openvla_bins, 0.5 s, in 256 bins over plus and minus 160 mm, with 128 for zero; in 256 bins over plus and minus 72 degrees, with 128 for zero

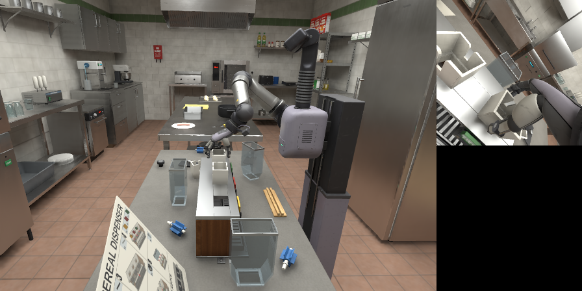R 1 39 990, -3 93 36, -100 -2 -4, 69, tips 12 -1 104, 20 80 106, 5 80 105, -8 34 55. Base. Camera 563, 2 -94 -33

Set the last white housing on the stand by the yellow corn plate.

99 78 165 126 160 139 227 128 128 128 128 128 128 128 128 128 128 128 128 128 128 128
